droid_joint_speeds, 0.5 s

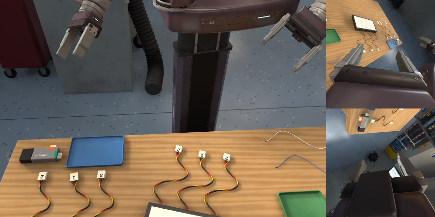R joints 106 -1 65 112 -69 -58 -148, 152 -513 275, 67 -54 -51, 74 54 40, 94. L joints 5 1 55 122 -73 -63 -150, 338 24 311, 36 -82 -45, -73 -54 41, 94. Torso joints 886. Camera 869 -406 707, -70 16 -69, 22 98 -1

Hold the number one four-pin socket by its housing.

[0.00, 0.02, 0.01, -0.01, 0.01, -0.01, -0.02, 0.00, 0.00, 0.03, 0.00, 0.00, 0.01, -0.01, -0.03, 0.00, -0.097]
